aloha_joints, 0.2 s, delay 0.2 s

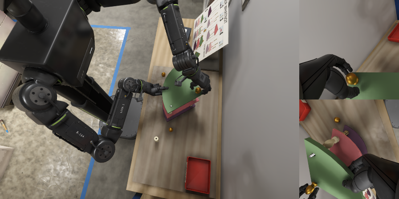R joints 32 28 -74 123 -9 -77 -115, 463 -2 234, 95 31 2, 2 1 -100, 7, tips 12 30 104, 19 49 105, 4 49 105, -9 36 47, -18 35 42. L joints 99 14 -118 82 64 -48 73, 610 1 264, -1 1 -100, -98 22 2, 38, tips 12 -14 105, 20 -65 105, 5 -64 105, -8 -33 55, -18 -33 50. Torso joints 926. Base. Camera 491 -308 941, -14 32 -94, 98 17 -8
[1.722, 0.245, -2.063, 1.439, 1.121, -0.842, 1.266, 0.47, 0.012, -0.014, 0.105, 0.020, -0.065, 0.105, 0.005, -0.064, 0.105, -0.008, -0.033, 0.055, -0.018, -0.033, 0.050, 0.560, 0.488, -1.294, 2.150, -0.161, -1.342, -2.015, 0.08, 0.012, 0.030, 0.104, 0.019, 0.049, 0.105, 0.004, 0.049, 0.105, -0.009, 0.036, 0.047, -0.018, 0.035, 0.042, 0.926, 0.000, 0.000, 0.000]

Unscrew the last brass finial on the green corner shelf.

[1.524, 0.346, -1.769, 1.190, 1.858, -0.749, -0.423, 0.45, 0.013, -0.018, 0.104, 0.020, -0.064, 0.105, 0.005, -0.064, 0.105, -0.008, -0.034, 0.055, -0.018, -0.033, 0.050, 0.560, 0.488, -1.294, 2.149, -0.161, -1.342, -2.016, 0.00, 0.014, 0.049, 0.096, 0.018, 0.039, 0.101, 0.004, 0.040, 0.101, -0.009, 0.036, 0.046, -0.018, 0.035, 0.042, 0.926, 0.000, 0.000, 0.000]
